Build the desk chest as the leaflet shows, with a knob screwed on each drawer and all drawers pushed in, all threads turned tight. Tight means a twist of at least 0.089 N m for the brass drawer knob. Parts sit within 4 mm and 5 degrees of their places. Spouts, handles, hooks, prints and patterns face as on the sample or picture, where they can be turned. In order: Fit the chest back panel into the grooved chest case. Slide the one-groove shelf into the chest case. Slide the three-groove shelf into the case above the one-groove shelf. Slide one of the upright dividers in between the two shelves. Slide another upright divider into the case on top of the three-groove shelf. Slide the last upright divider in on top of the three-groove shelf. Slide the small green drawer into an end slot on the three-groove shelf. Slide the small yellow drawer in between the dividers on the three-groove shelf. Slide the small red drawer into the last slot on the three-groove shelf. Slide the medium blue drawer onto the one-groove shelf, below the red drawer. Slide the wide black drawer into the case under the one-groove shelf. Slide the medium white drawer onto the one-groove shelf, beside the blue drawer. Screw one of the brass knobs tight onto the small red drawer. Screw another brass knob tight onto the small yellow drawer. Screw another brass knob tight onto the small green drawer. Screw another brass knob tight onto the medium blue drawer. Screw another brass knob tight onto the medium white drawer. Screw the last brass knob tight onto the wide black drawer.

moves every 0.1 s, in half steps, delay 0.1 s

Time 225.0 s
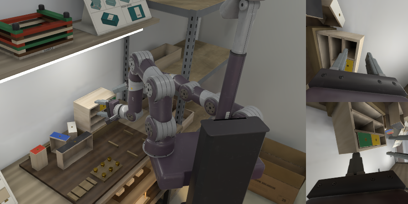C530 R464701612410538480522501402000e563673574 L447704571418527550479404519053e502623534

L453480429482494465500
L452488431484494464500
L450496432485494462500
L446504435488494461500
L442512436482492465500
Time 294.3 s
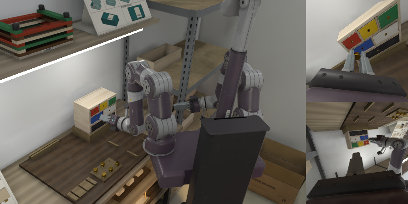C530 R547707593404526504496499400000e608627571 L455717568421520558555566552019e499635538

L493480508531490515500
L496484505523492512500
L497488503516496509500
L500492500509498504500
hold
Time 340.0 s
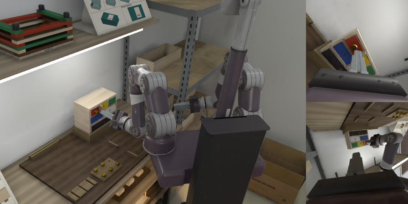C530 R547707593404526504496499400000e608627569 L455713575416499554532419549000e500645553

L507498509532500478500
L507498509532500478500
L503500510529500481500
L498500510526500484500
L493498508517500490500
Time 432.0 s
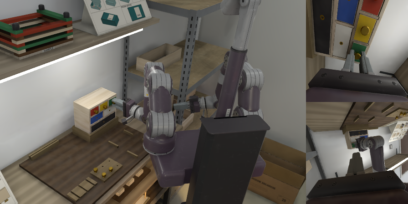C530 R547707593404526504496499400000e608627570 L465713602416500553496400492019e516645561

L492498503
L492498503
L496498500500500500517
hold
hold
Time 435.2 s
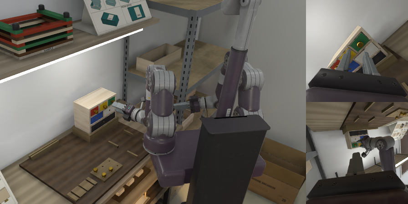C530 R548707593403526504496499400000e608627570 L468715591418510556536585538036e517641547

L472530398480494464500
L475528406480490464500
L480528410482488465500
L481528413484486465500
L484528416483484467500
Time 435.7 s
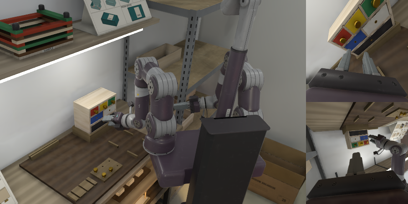C530 R547707593403526504496499400000e608627570 L460722566424544548561574528036e507628534

L487526419481482467500
L490524423481484467500
L492524423481486467500
L493524426483486467500
L494524429484484465500
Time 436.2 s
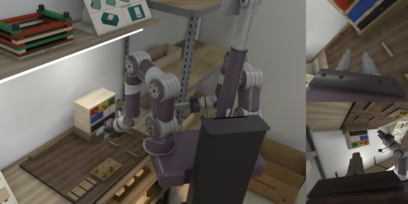C530 R547707593404526504496499400000e608627570 L457730545437571530577557527036e498619523

L497524432486484464500
L499522433489484463500
L500520435491484464500
L501520438493484463500
L502522441493484463500
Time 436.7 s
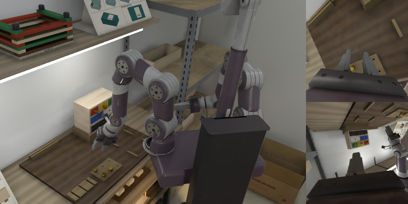C530 R547707593404526504496499400000e608627570 L456736528460591514588534533036e490615513

L502520442491486464500
L503518445490488466500
L505516446489488468500
L503510456493490474500
L502508468495494481500
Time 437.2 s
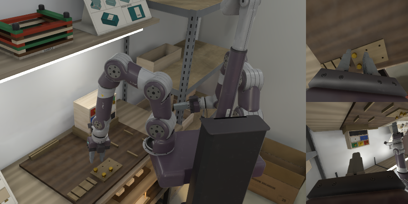C530 R547707593404526504496499400000e608627570 L456742514490599503590508543036e481617506

L505506483
Le406484520
Le412480521
Le411480523
L503498499500498500500
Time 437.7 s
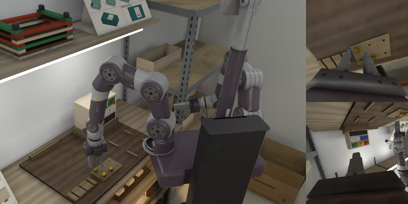C530 R547707593404526504496499400000e608627570 L457743510499600501589501545036e478619504

Le412480521
L501498498500500500500
hold
L501500498500502500497
L501502498500508500500
L501508498500516500500
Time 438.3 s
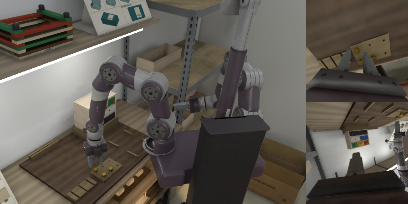C530 R547707593404526504496499400000e608627570 L456743510499600501589501545033e478619504

L501514498500526500500
L501520498498528499500
L501524498499526497500
L501524498501518498500
L501524498
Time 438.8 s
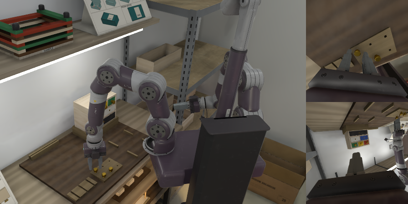C530 R547707593404526504496499400000e608627570 L456748509500600500597500526033e475623505

L503520499
L503510499
hold
hold
L503498499499500502467
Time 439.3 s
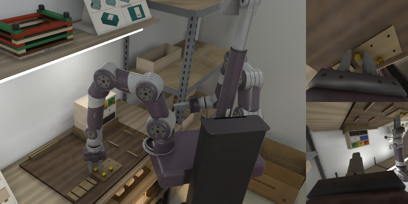C530 R547707593404526504496499400000e608627570 L456752509500600500597500523033e472626505

hold
hold
hold
hold
hold
L501480498
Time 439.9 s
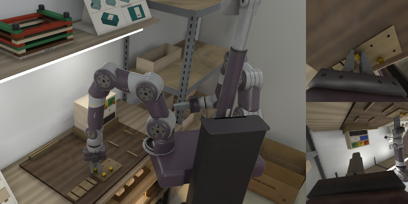C530 R547707593404526504496499400000e608627570 L456752509500600500597500523019e472626505

L502462501
L504452517501500507500
L507452535503500514500
L507464557507498525500
L507478569514498529500
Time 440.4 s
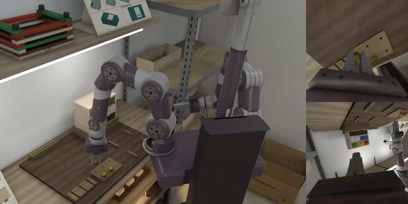C530 R547707592404526504496500400000e608627570 L456743514493600501597507523019e479619507

L507490563517498526500
L507494546516498519500
L507496537513500516500
L504496538514500514500e536512497
L503494542517498517500e519504506
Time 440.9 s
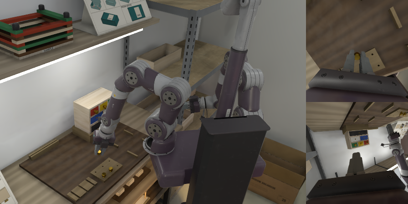C530 R547707593404526504496499400000e608627570 L457740528473595513594523526019e499622506

L503492553523496522500e510502513
L503490562526498526500e504504521
L502486565530500527500
L501486563529500531500
L498486558525500534500
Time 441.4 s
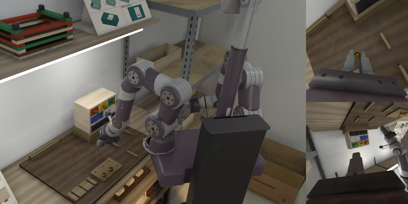C530 R547707593404526504496499400000e608627571 L457738542454583531587536534019e503623510

L498482553523498535500
L497482551524498536500
L496482548525498534500
L496482548526498532500
L497482546529498531500
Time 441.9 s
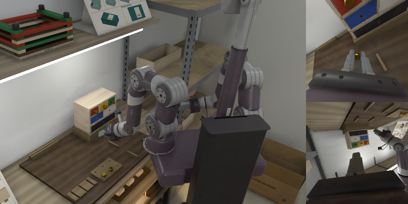C530 R547707593404526504496499400000e608627571 L457734556431557545573552545019e506632517

L497480544529498529500
L496478542529498531500
L496478542528498533500
L497478540526498532500
L498478538524500531500
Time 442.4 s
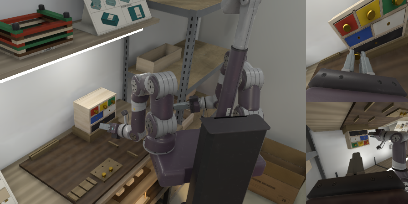C530 R547707593404526504496500400000e608627571 L455729568419524553556557560019e506645529

L496480531521500528500
L498484521516498519500
L500490511508498512500
L501494503504500506500
hold
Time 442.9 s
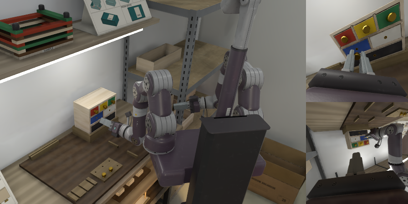C530 R547707593404526504496499400000e608627571 L455725574416501554545558568019e507656535

hold
L497500501503500497500e495502507
L492500503509500493500e490500509
L486498507517500490500e485502511
L481498510522500487500e481504514
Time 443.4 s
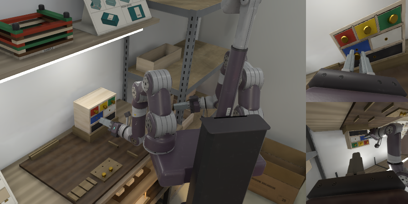C530 R547707593404526504496499400000e608627571 L454725574416501555547553571019e506656536

L481498510522500487500e482504512
L484498509517498490500e485502511
L489498506511500494500e490502509
L491498505506500496500e491500507
L492498503504500495500e491500507
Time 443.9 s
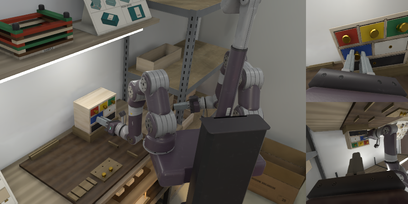C530 R547707593404526504496499400000e608627571 L449725577416500554550537578019e502657539

L493498501503500497500e492500510
L497500501503500497500e493500506
Le497500503
hold
hold
L497498501462502524500
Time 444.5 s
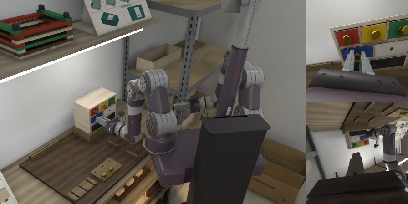C530 R548707593403526504496499400000e608627571 L449725578416499554550534579019e501657540

L496498500425502547500
L496500500408502558500
L497500501405502559500
L498500499405500559500
L498500499411500555500
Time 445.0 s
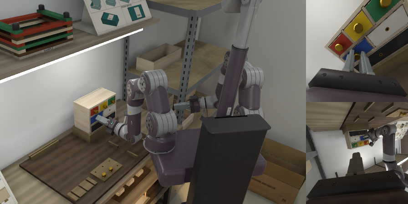C530 R548707593403526504496499400000e607627571 L449725578416499554527586543019e500657542

L505502493441500534500
L512502487475500514500
L519500484
L521500485490500503500
L515500489461500523500
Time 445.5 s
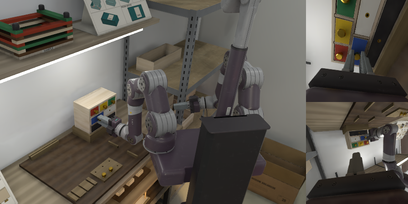C530 R547707593404526504496499400000e607627571 L451725577416499554501600504019e501657543

L505502493426500546500
L501502496409500556500
L499500497405500559500
L499500497405500559500
L499500497403498560500
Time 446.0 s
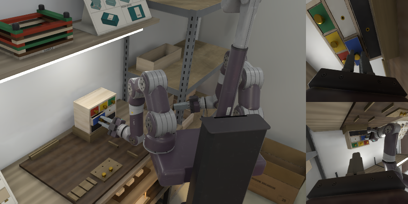C530 R547707593404526504496499400000e607627571 L452725575416499555465578448019e501657545

L501500496405498561500
L501500496405498561500
L500500496404498563500
L499498497404498563500
L499498497404498563500
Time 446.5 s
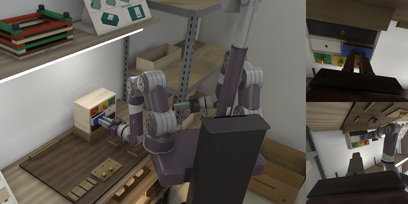C530 R547707593404526504496499400000e608626571 L453726575416500555446487417019e500657547

L499496497406500562500
L500496496406500562500
L499498497406500563500
L501498498407500564500
L501498498407500564500
